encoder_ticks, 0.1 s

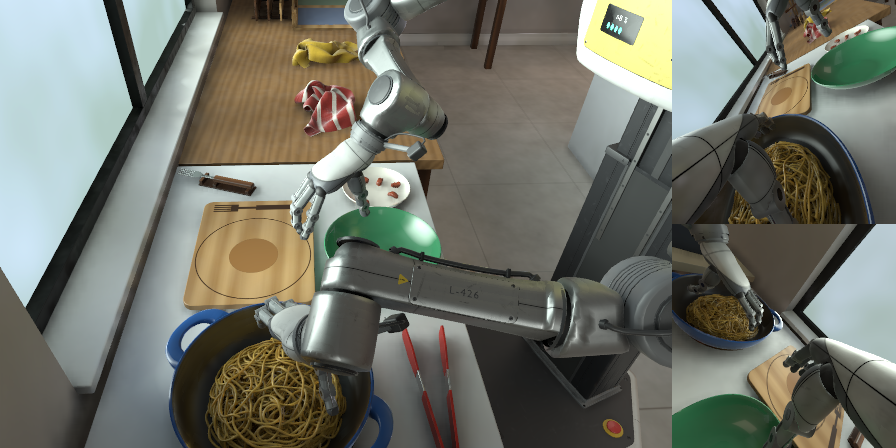R joints 39 47 -75 122 11 -80 87, 544 -140 138, 0 0 -100, 100 0 0, 104, tips 9 -10 133, 25 112 135, 7 113 135, -11 113 131. L joints 40 16 -31 69 62 -71 -51, 679 67 68, 0 0 -100, -17 99 0, 104, tips 6 36 117, 25 -138 116, 7 -139 116, -11 -139 112. Torso joints 815. Base. Camera 816 466 705, -31 -69 -65, -92 40 2
2493,2581,1198,3432,2177,1140,3042,104,9,-10,133,25,112,135,7,113,135,-11,113,131,2506,2230,1695,2835,2754,1243,1468,104,6,36,117,25,-138,116,7,-139,116,-11,-139,112,815,0,0,2048

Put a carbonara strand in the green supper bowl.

2493,2581,1198,3432,2177,1140,3042,104,9,-10,133,25,112,135,7,113,135,-11,113,131,2506,2214,1689,2777,2758,1276,1427,104,6,37,116,25,-138,117,7,-138,116,-12,-139,112,815,0,0,2048
